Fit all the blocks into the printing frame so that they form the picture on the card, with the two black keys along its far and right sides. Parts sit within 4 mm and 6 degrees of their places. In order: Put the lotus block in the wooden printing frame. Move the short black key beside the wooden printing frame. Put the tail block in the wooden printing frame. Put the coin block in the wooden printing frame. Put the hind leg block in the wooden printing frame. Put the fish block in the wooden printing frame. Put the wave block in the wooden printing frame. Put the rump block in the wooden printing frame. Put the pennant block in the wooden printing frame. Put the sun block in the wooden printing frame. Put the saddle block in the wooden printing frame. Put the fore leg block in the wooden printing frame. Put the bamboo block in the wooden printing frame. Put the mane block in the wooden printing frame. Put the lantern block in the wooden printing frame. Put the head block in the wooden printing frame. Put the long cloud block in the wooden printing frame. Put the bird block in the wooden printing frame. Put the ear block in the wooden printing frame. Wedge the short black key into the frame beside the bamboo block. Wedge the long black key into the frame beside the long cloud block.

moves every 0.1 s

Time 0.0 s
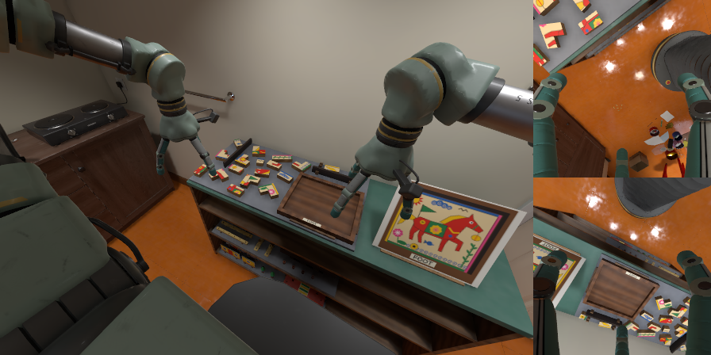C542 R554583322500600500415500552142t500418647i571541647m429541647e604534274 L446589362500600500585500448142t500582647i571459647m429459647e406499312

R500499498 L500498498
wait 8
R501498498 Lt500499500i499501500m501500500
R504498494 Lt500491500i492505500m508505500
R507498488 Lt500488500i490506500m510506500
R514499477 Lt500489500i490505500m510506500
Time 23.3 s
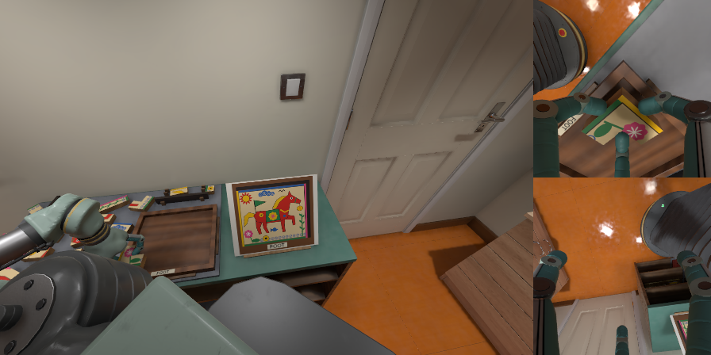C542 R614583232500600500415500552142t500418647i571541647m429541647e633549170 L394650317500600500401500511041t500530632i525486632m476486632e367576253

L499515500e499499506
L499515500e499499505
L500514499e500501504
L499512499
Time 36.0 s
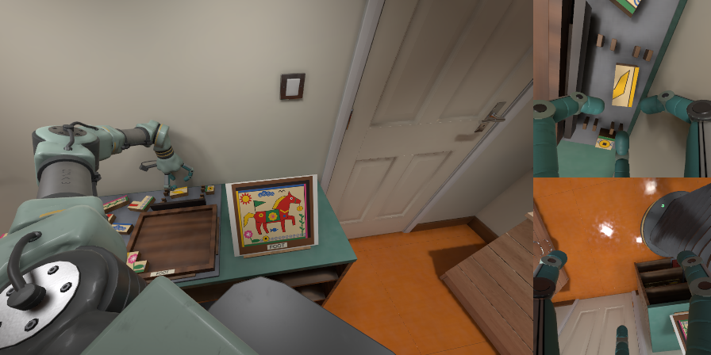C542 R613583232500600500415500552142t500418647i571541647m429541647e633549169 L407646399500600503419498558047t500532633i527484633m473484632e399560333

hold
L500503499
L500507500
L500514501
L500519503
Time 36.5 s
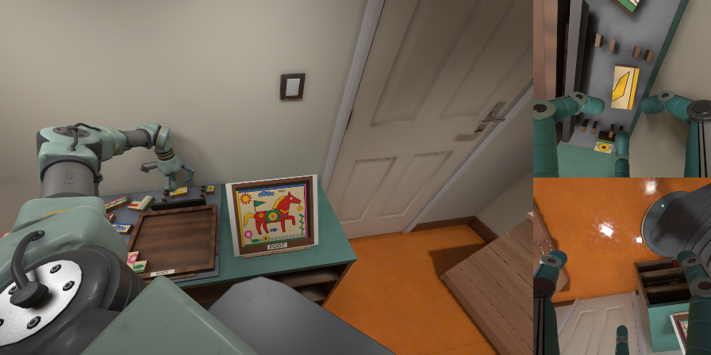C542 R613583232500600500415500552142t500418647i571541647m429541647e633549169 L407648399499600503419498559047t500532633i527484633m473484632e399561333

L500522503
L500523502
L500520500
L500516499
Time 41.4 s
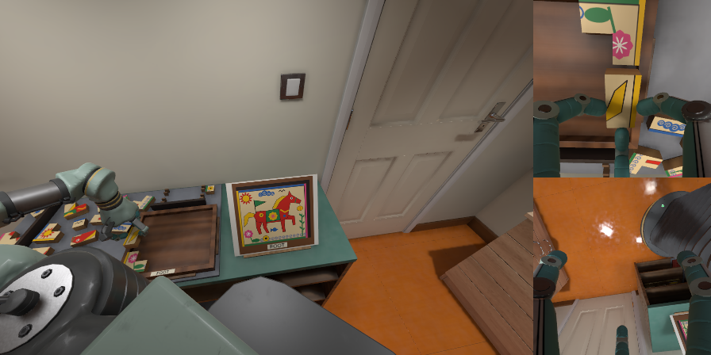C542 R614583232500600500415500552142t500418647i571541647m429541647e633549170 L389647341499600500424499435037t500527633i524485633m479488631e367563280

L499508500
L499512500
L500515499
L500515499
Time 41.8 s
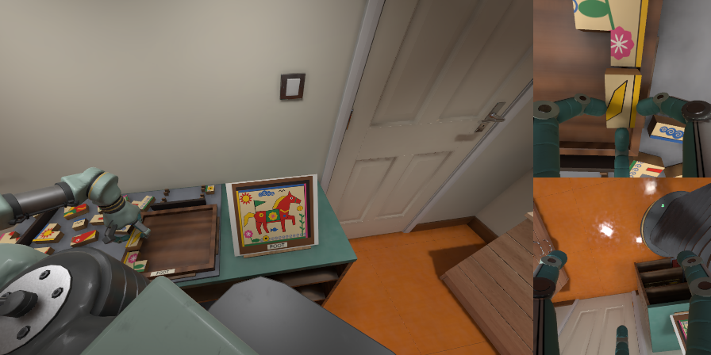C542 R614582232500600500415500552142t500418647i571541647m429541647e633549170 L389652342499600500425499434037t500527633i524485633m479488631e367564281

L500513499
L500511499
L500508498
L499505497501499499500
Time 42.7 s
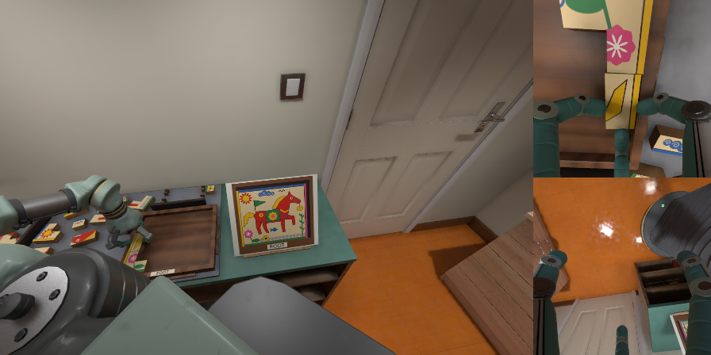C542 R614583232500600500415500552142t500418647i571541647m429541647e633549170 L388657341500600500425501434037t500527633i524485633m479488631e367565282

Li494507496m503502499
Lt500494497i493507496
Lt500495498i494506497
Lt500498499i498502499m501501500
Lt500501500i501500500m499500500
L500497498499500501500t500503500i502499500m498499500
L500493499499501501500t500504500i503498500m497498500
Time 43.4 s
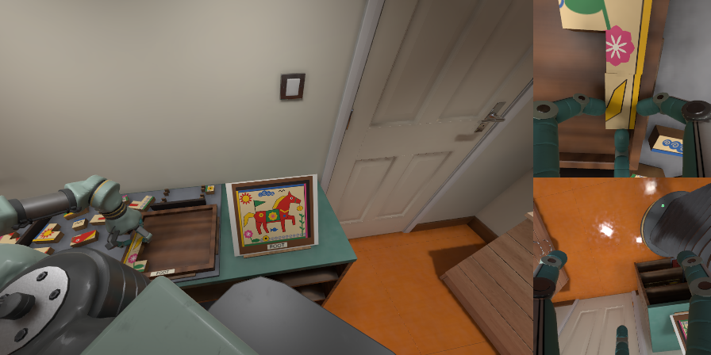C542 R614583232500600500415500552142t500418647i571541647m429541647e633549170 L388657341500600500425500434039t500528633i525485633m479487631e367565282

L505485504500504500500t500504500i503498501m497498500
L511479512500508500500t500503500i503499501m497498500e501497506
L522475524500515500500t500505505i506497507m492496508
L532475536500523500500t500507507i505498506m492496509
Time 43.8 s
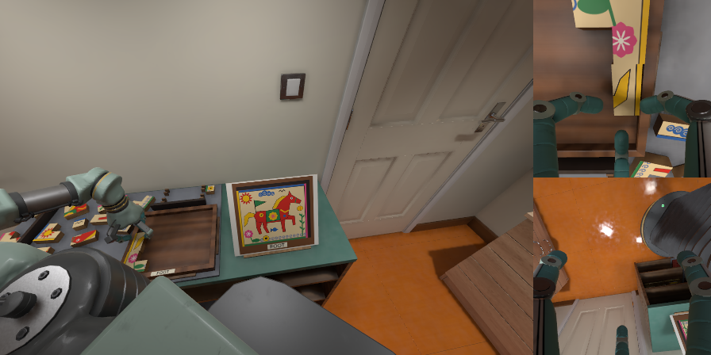C542 R614583232500600500415500552142t500418647i571541647m429541647e633549170 L391651344500600500420499440049t500533634i529482635m474484633e368564285

L542479548500530500500
L549485555500535500500t500505503
L553491559500538500500t500501500
L554496559500539499500t500501501m499500500
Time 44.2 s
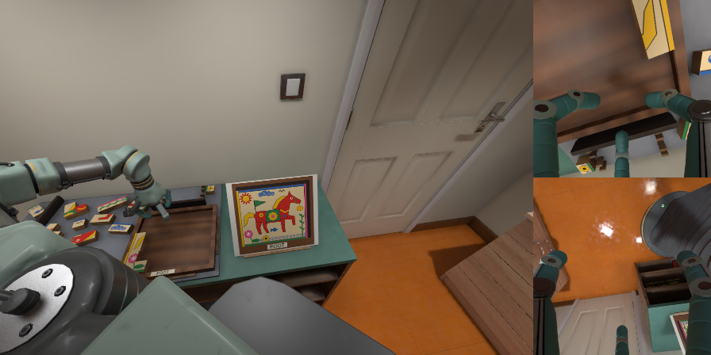C542 R614583232500600500415500552142t500418647i571541647m429541647e633549170 L407646362499600499403499475060t500539640i533481640m468481640e376560305

L554498559500539499500t500499499
L553499559500538500500
L553498560501538500500t500499499e557495562
L553498559501538500500e563496558
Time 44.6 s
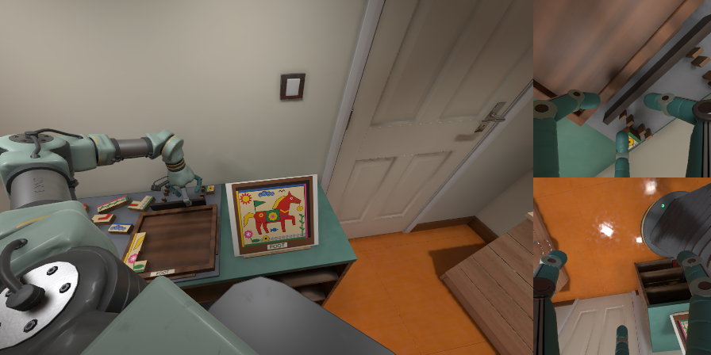C542 R613583232500600500415500552142t500418647i571541647m429541647e633549169 L425646383500600499402500521060t500538639i533481640m467481640e392559327

L549497555501536500500
L543498548501532500500
L532498535501524500500
L522498523501516499500
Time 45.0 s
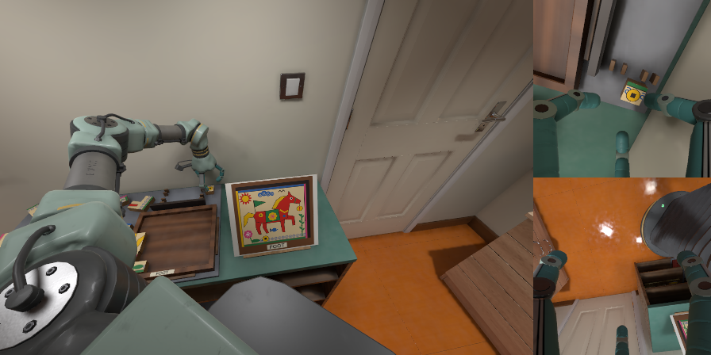C542 R613583232500600500415500552142t500418647i571541647m429541647e632549169 L441646400500600499418500557060t500538639i533481640m467481640e412559342

L510498511
hold
hold
L500499499
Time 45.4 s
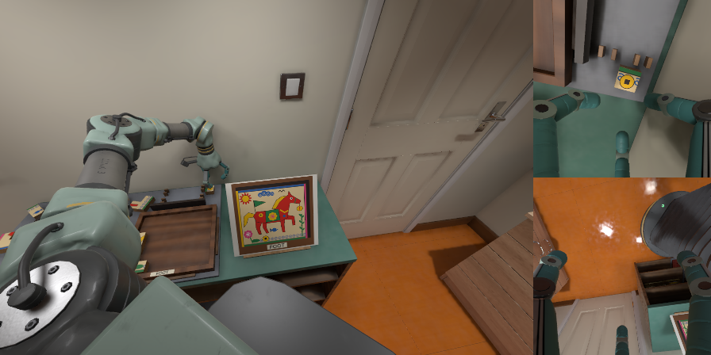C542 R613583232500600500415500552142t500418647i571541647m429541647e632549169 L444645403500600500422500562060t500538639i533481640m467481640e416560344

hold
L500500499
L500502499
L499506499500501501500
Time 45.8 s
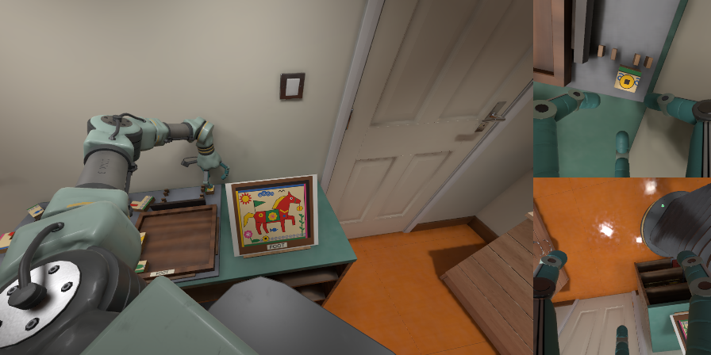C542 R613583232500600500415500552142t500418647i571541647m429541647e632549169 L444646403500600500422500562060t500538639i533481640m467481640e416560344

L499512499
L499517499
L500520499500501500500
L499520499
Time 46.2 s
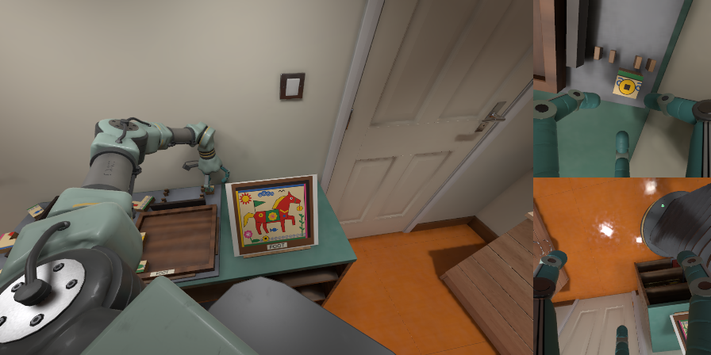C542 R613583232500600500415500552142t500418647i571541647m429541647e632549169 L443651403499600499422500563060t500538639i533481640m467481640e418563345

L499518499
L499514499
L500510498
L500506498
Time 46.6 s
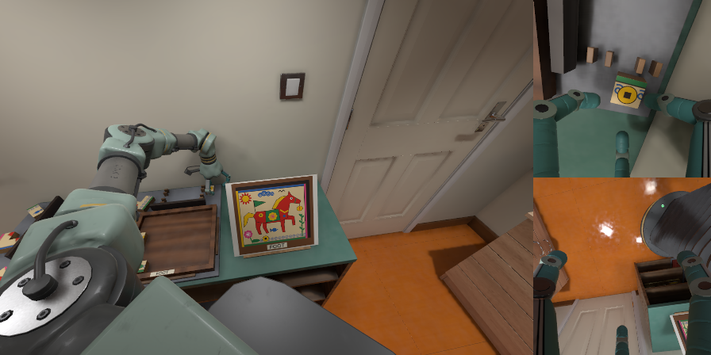C542 R613583232500600500415500552142t500418647i571541647m429541647e632549169 L443657403499600499423500563060t500538639i533481640m467481640e420566345

L500503496
L500500493
L501498487
L501498482
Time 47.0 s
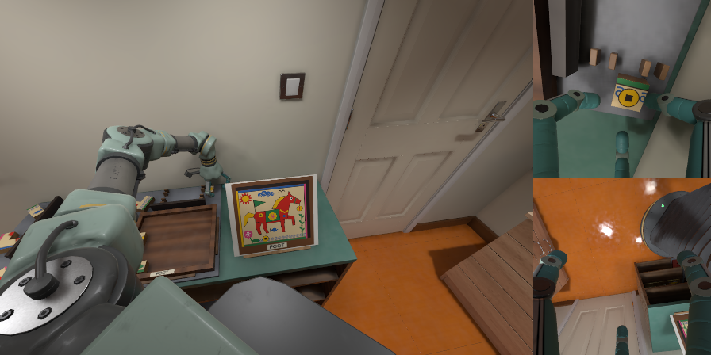C542 R613583232500600500415500552142t500418647i571541647m429541647e632549169 L443658401499600500423500563060t500538639i533481640m467481640e418566344

L502498483
L501499487
L501499493
hold
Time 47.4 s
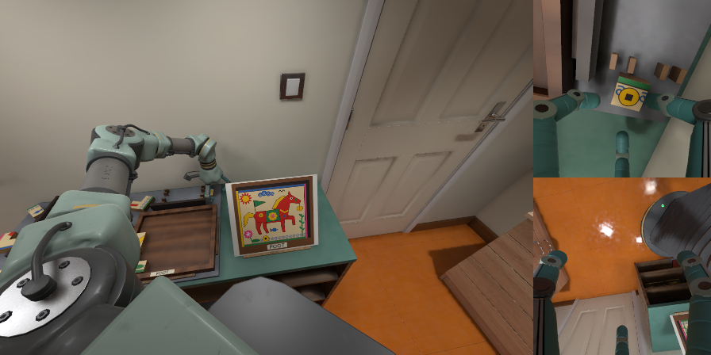C542 R613583232500600500415500552142t500418647i571541647m429541647e633549169 L444658397499600500423500563060t500538639i533481640m467481640e415565343

hold
hold
L499495499t500496496i496503494m504502494
L499491499t500495495
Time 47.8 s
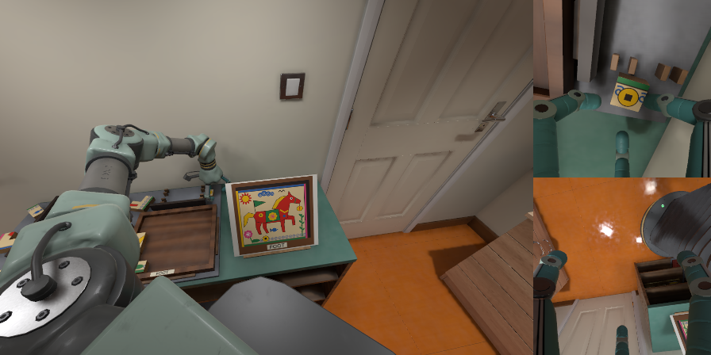C542 R613583232500600500415500552142t500418647i571541647m429541647e632549169 L444658397499600500423500563054t500536637i530483637m469483637e414565343

L498483499500496500500i496502494m504502494
L497477499500492500500t500498497i498501497
L493472499500483500500m501501499
L489471500501475500500t500499499
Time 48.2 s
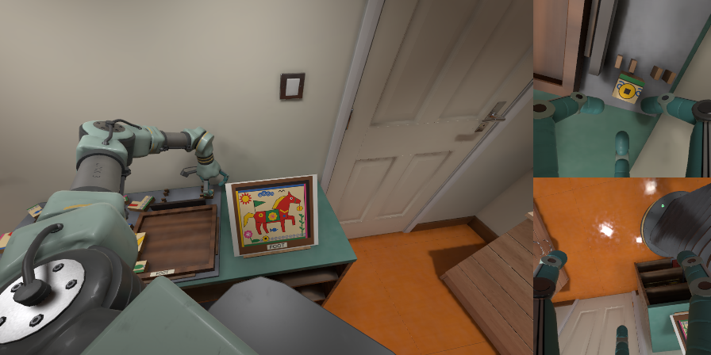C542 R613583232500600500415500552142t500418647i571541647m429541647e632549169 L442651397499600500416500554048t500533633i527484632m472484633e412562342

L487477500501469500500t500500503i497502499m504502499
L487483500500469500500t500501502i500500501m501500500
L490491500500475500500t500499500i499500500m501500500
L493495500500482500500t500499498i501499501m499499501
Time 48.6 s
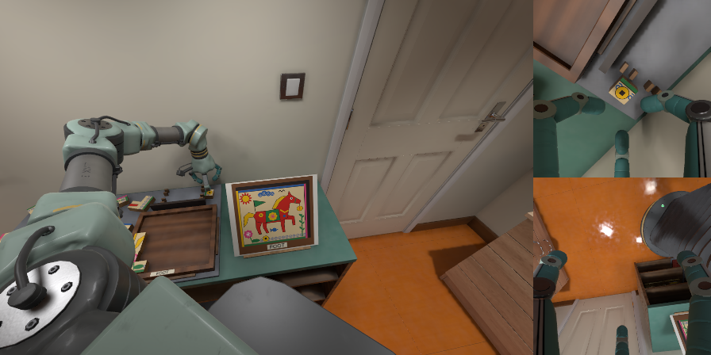C542 R613583232500600500415500552142t500418647i571541647m429541647e633549169 L439645397500600500402500522046t500532635i526485633m474485632e408559340

L496498499500490500500t500499498m499499500
Li501500500
hold
hold
L500503499500501500500
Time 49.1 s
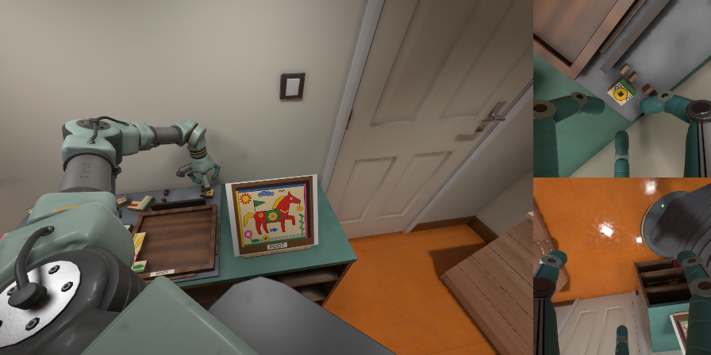C542 R613583232500600500415500552142t500418647i571541647m429541647e633549169 L438645397500600500401500516047t500532633i527485633m473484632e408560339

L500507499
L500514499500503500500
L500518499500503500500e508507504
L500522498500503500500e509507504
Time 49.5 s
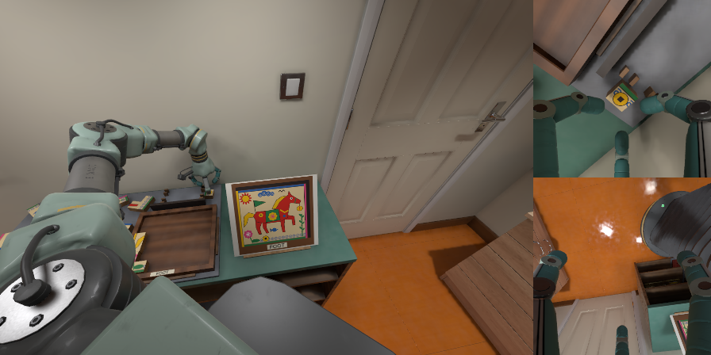C542 R613583232500600500415500552142t500418647i571541647m429541647e632549169 L438651397499600499402500519047t500532633i527485633m473484632e409561340

L500523498500502500500
L499520498
L499516499
L500510499
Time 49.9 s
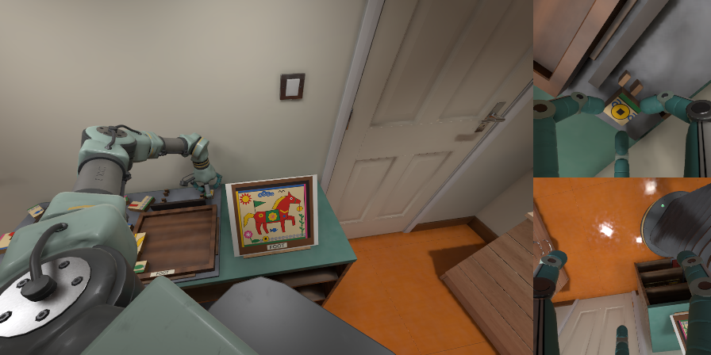C542 R613583232500600500415500552142t500418647i571541647m429541647e632550169 L438658397499600499402500520047t500532633i527485633m473484632e411565341

L500507499
L500503499
hold
hold
Lt500497499i496502500m503502500
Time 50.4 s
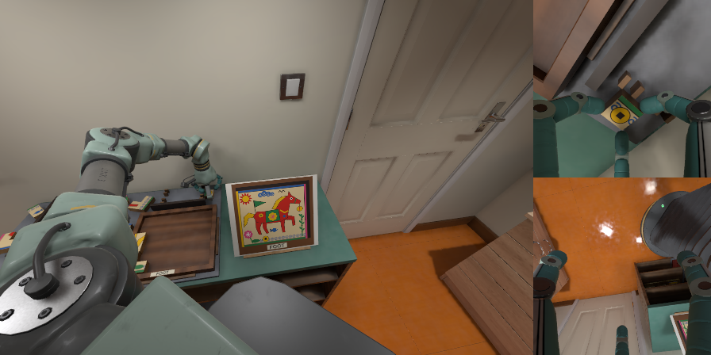C542 R613583232500600500415500552142t500418647i571541647m429541647e632550169 L438660397500600499402500520047t500532633i527485633m473484632e412566342

Lt500489499i489506500m510506500
Lt500489500m510506500
Lt500493500i494503500m507504500
Lt500498498i497502497m502502497
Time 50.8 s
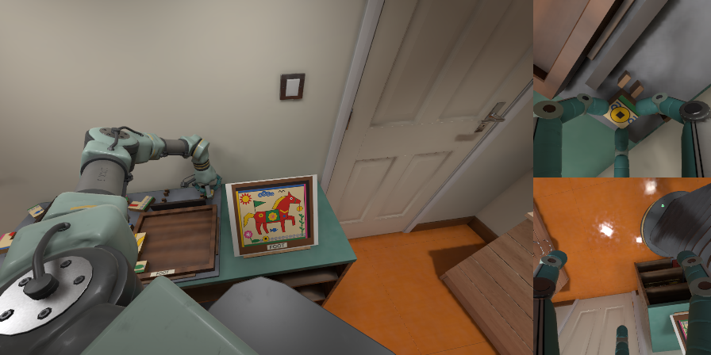C542 R613583232500600500415500552142t500418647i571541647m429541647e632550169 L438659397500600500402500520037t500526635i523487635m477486635e412566342

Lt500496496i494503495m505504495
Lt500494495i492505493m507505494
Li492504495
Li493504496
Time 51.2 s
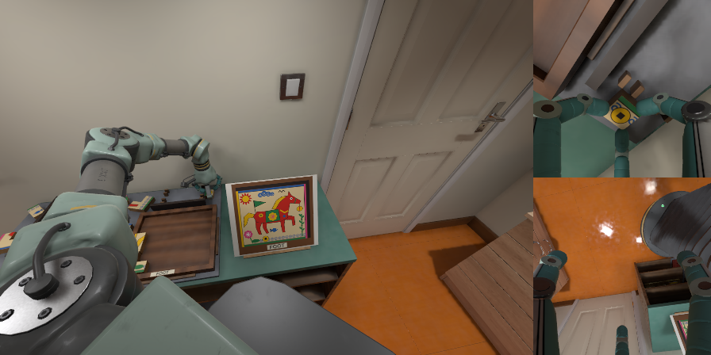C542 R613583232500600500415500552142t500418647i571541647m429541647e632550169 L438660397500600499402500520037t500527633i523488633m477486632e412566342

hold
hold
L500496499
L500492499
L500484499
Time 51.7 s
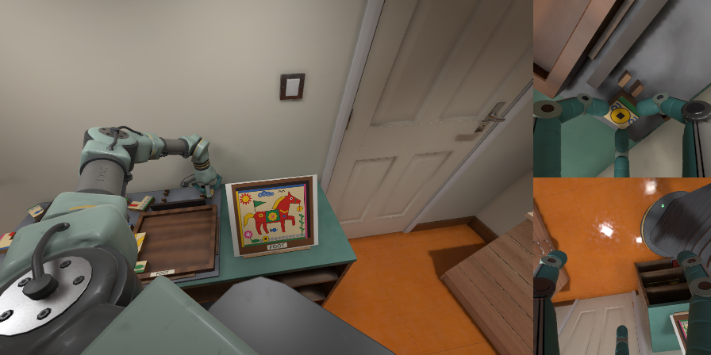C542 R613583232500600500415500552142t500418647i571541647m429541647e632550169 L438658397500600499402500520037t500527633i523488633m477486632e412565341

L499477498501501500500
L499473496501505500500
L497472492500512500500
L495477485500523500500
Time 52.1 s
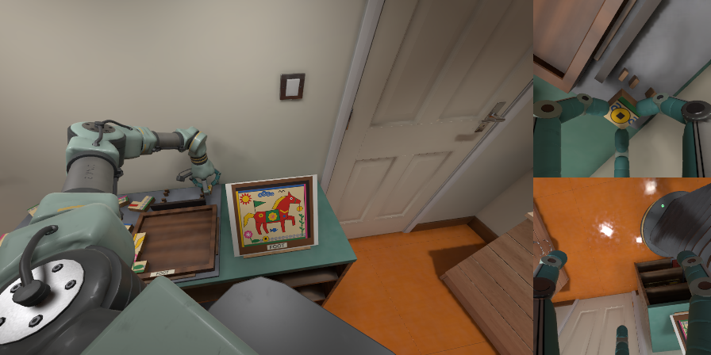C542 R613583232500600500415500552142t500418647i571541647m429541647e632550169 L437650396500600500404500528037t500527633i523488633m477486632e408561340

L492484478499535500500
L490491471500546500500
L488496467500554500500
L488498465500558500500
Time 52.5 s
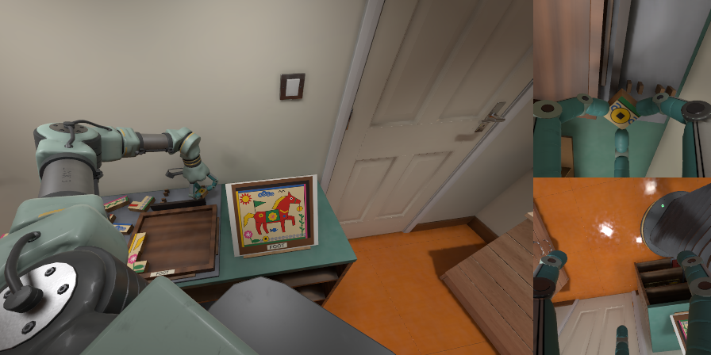C542 R613583232500600500415500552142t500418647i571541647m429541647e632550169 L434647386500600500433499574037t500527633i523488633m477486632e400559334

L487499464499559500500
L488498464499559500500i493503496m506505497
L488498464499559500500
L488499464499559500500
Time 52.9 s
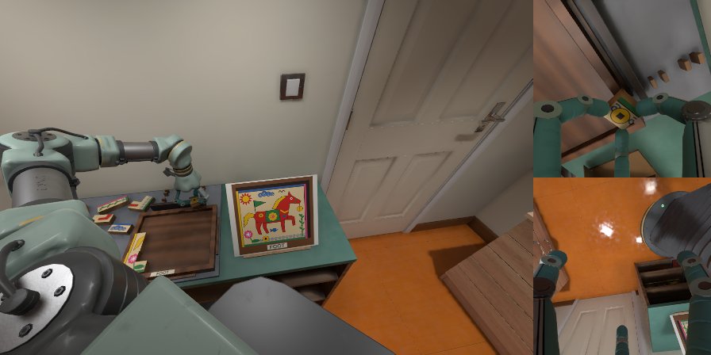C542 R613583232500600500415500552142t500418647i571541647m429541647e633550169 L430647374499600500497500600037t500527633i522487632m476486633e391559326

L487499464499559500500
L487499464500560499500
L487498464500560499500
L488498464500560499500
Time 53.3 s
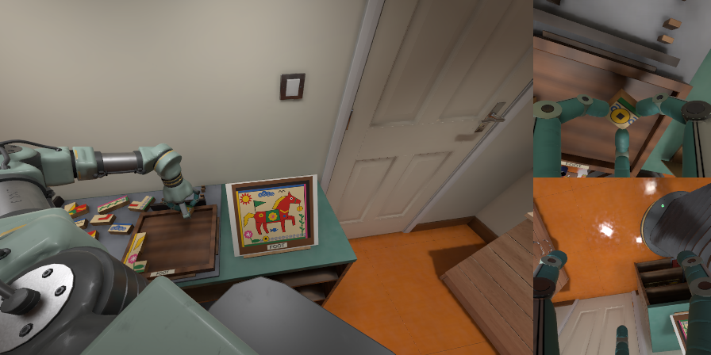C542 R613583232500600500415500552142t500418647i571541647m429541647e633550169 L425647362500600500563500578037t500527633i522487632m476486633e382560316

L488499464499559500500e482506471
L488499464499559500500e482507469
L488499464500559500500
L488498464500559500500
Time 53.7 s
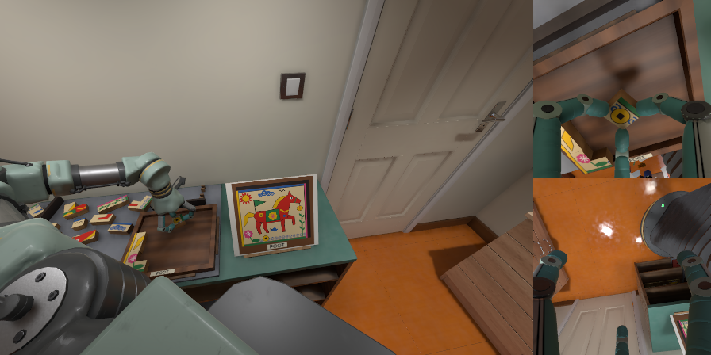C542 R614582232500600500415500552142t500418647i571541647m429541647e633549170 L421647350500600500598500518037t500527633i522487632m476486633e376561305

L487499464500559500500
L487499464500560500500e487498470
L487499465500560500500e487496469
L488499465500560500500e489496470
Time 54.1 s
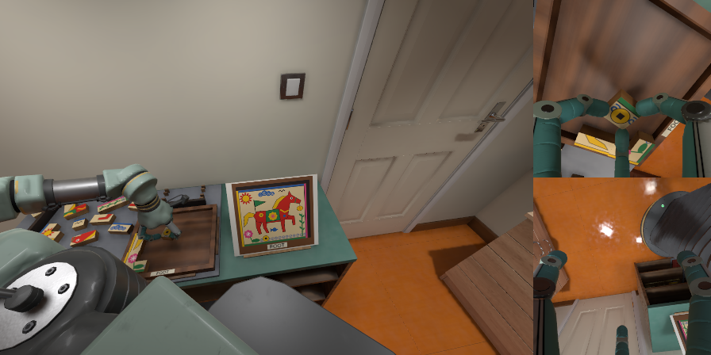C542 R614583232500600500415500552142t500418647i571541647m429541647e633549170 L417647338500600500586500449037t500527633i522487632m476486633e371561294

L487499465499559500500
L488499464499559500500
L487498465499558500500e493484474
L489498467500555500500t500494496i494503498m508505496e494483475
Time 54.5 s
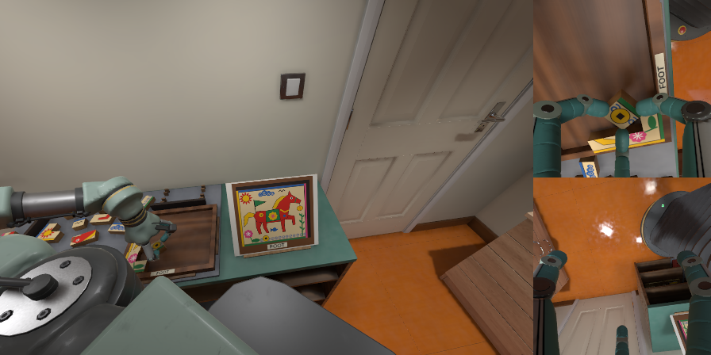C542 R614582232500600500415500552142t500418647i571541647m429541647e633549170 L413647326500600500533500406037t500527633i522487632m476486633e368556285

L490498471500548500500e496485479
L493499478500536500500
L495499485499524500500
L497499492500513500500
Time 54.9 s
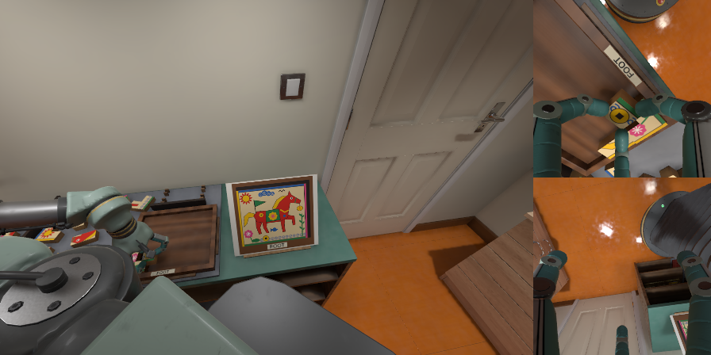C542 R614583232500600500415500552142t500418647i571541647m429541647e633549170 L410647319500600500492500400037t500526632i522487633m476486633e366552279

Lt500496498i496502498m505504497
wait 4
L499499500
hold
hold
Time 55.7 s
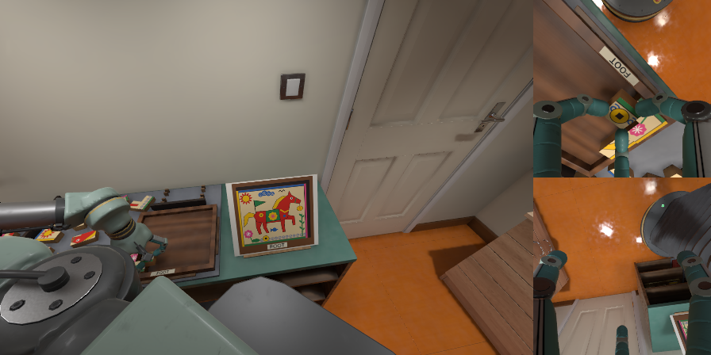C542 R614583232500600500415500552142t500418647i571541647m429541647e633549170 L410647319500600500489500401037t500526632i522487633m476486633e366551278

hold
L500501498500502500500
L500504497500503499500
L500508497
L500512498
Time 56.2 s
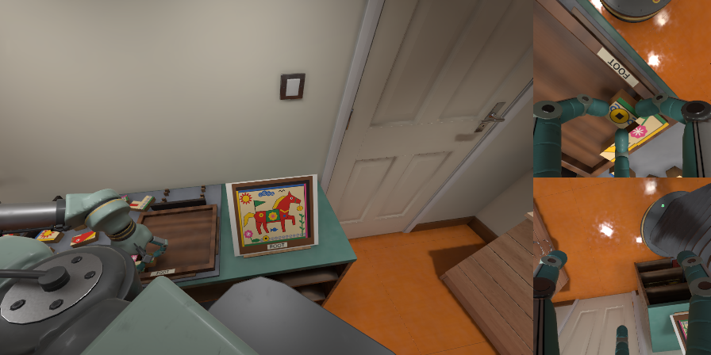C542 R614583232500600500415500552142t500418647i571541647m429541647e633549170 L410648318500600500486500401037t500526632i522487633m476486633e366551278

L500514499t500497499i496501498m506505496
L500514500
L499513499
L499511499
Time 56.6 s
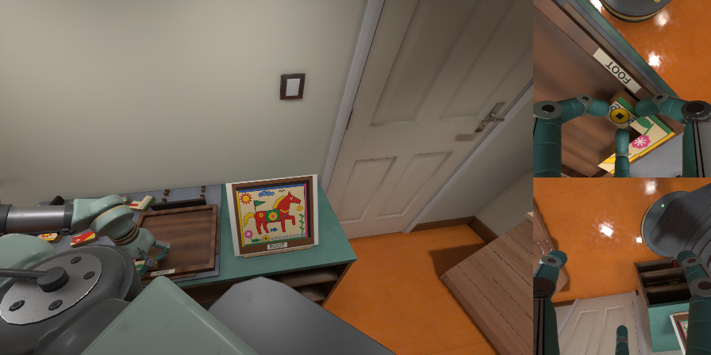C542 R614583232500600500415500552142t500418647i571541647m429541647e633549170 L410653318500600500486500401037t500526632i522487633m476486633e367553281

L499508498
L499505498e503498509
L498503497
L498501496
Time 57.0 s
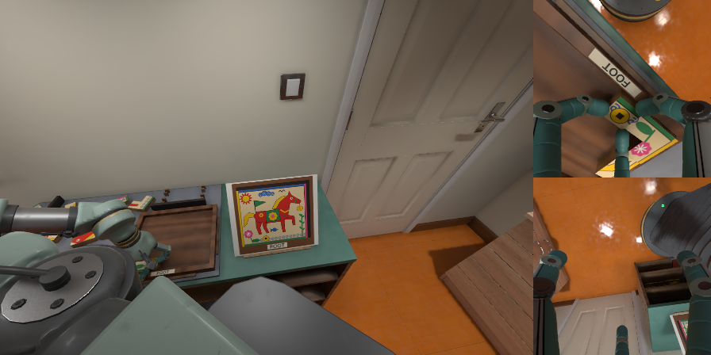C542 R614583232500600500415500552142t500418647i571541647m429541647e633549170 L410656318500600500486500401037t500526632i522487633m476486632e368553284

hold
Lt500496498i494501497
Lt500495498i493502497m507505497
hold
hold
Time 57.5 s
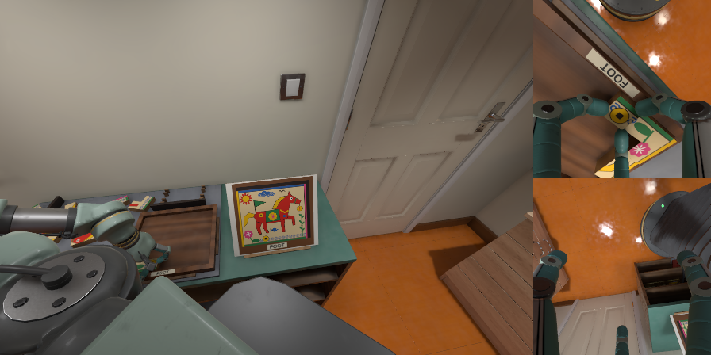C542 R614583232500600500415500552142t500418647i571541647m429541647e633550170 L409656318500600500486500401037t500526632i522487633m477485632e367552283

Lt500498498i496501498m504503498
Lt500501500i500501500m500501500
L499498499t500502500i501499500m499499500
L500494499t500503500i503498500m497499500
L506487503500498500500t500504500i503498500m496498501
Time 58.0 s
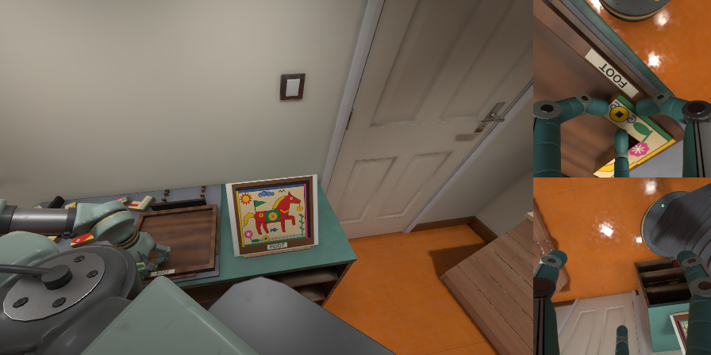C542 R614583232500600500415500552142t500418647i571541647m429541647e633550170 L409656317500600500486500401039t500528632i523486633m476485632e367552283

L516480509500495500500i504498500
L532477520500489500500t500504501i504498500m498499501
L547476529500483500500m498500501e511516539
L557481535500480500500t500502501
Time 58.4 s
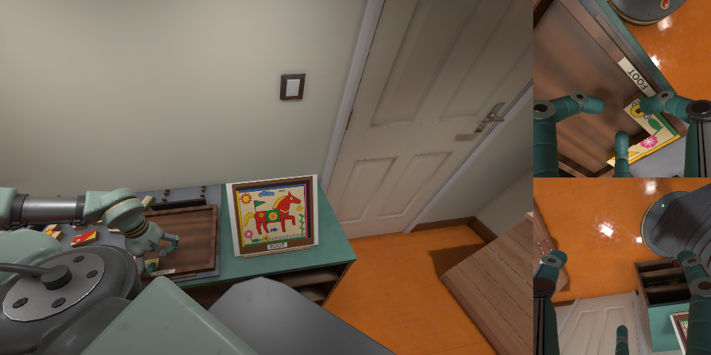C542 R614583232500600500415500552142t500418647i571541647m429541647e633549170 L418649323500600500497500400048t500532633i528484633m473484633e369553289

L558486535500480500500
L547492528500484500500
L532496519500488500500
L516498509
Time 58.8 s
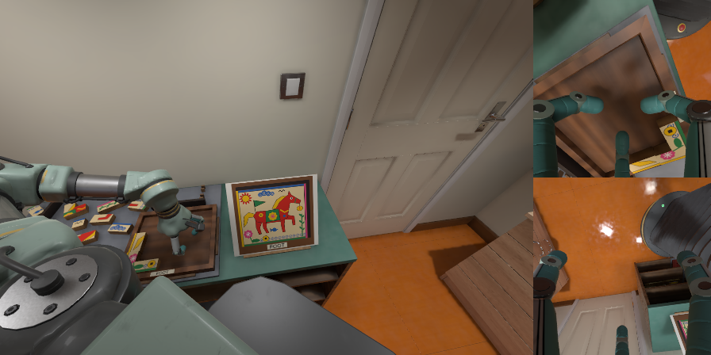C542 R614583232500600500415500552142t500418647i571541647m429541647e633549169 L435645333500600500518500402049t500533633i528484633m472484633e376558307

L506499503
hold
hold
L500499499500500500500
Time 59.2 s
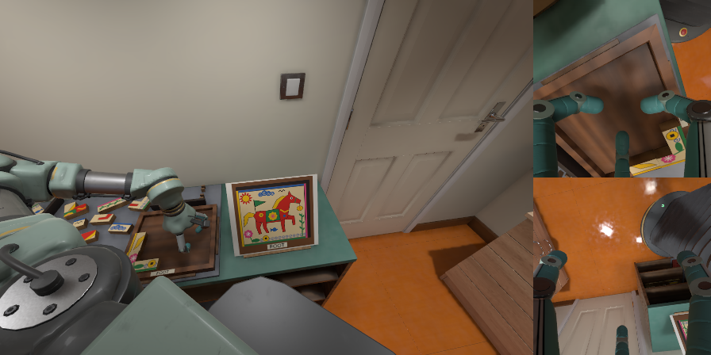C542 R614582232500600500415500552142t500418647i571541647m429541647e633549170 L437645335500600500520500402049t500533633i528484633m472484633e378559309

hold
hold
B498504501
L499499499 B494511504
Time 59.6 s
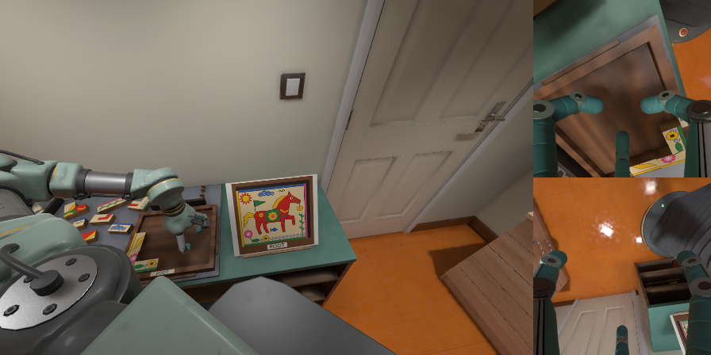C542 R613583232500600500415500552142t500418647i571541647m429541647e632549170 L437645334500600500520500402049t500533633i528484633m472484633e377559309

B490520508
B486529511
B482537514
B477545517
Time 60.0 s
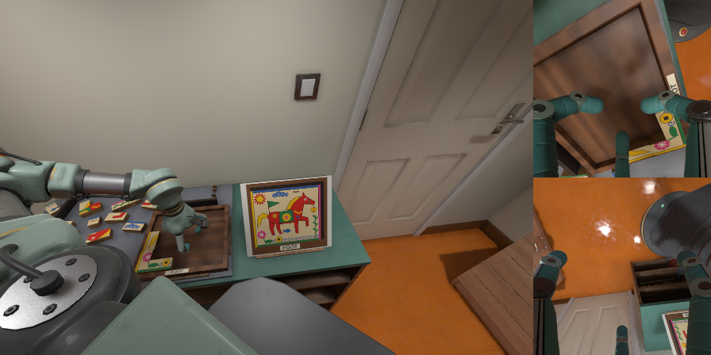C542 R613583232500600500415500552142t500418647i571541647m429541647e631549170 L436645335500600500520500402049t500533633i529484633m472484633e376559309

B474551519
B471556521
B469560523
B467564525
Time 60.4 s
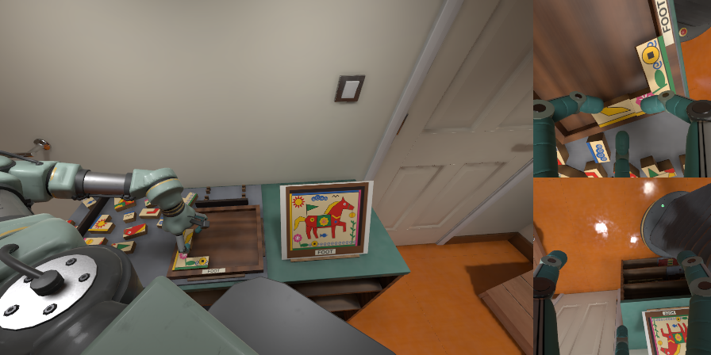C542 R613583232500600500415500552142t500418647i571541647m429541647e632549169 L437645334500600500520500402049t500533633i529484633m472484633e377559309

B465566525
B465567526
B465567526
B466567525
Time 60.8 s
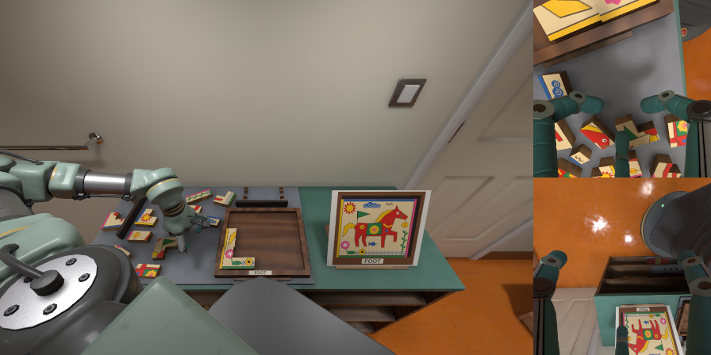C542 R614582232500600500415500552142t500418647i571541647m429541647e633549169 L437645334500600500520500402049t500533633i528484633m472484633e378559309

B466564524
B468560523
B471556522
B474551519
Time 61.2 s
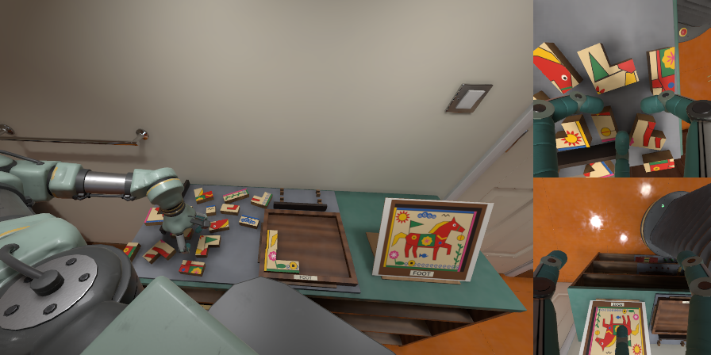C542 R614582232500600500415500552142t500418647i571541647m429541647e634549170 L438645334500600499520499402049t500533633i528484633m472484633e379559309

B478544517
B481536514
B486529511
B490521507
